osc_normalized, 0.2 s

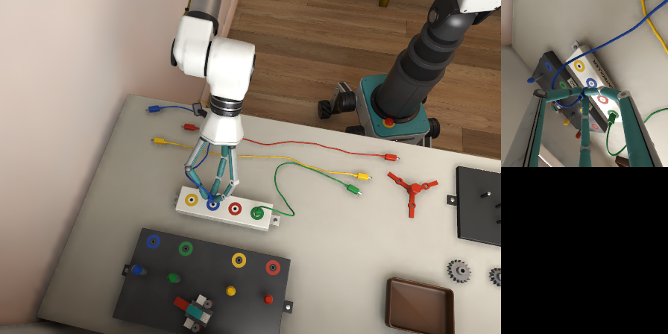R 463 -724 860, 53 -25 -81, -1 95 -30, 7, tips 0 -11 199, 5 4 197, -10 8 199. Base. Camera 690 -656 1556, -38 3 -93, 11 99 -1

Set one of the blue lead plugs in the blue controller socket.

[0.003, -0.003, -0.048, 0.002, 0.013, 0.000, 1.00, 0.000, 0.000, 0.000, 0.000, 0.000, 0.000, 0.000, 0.000, 0.000, 0.000, 0.000, 0.000]
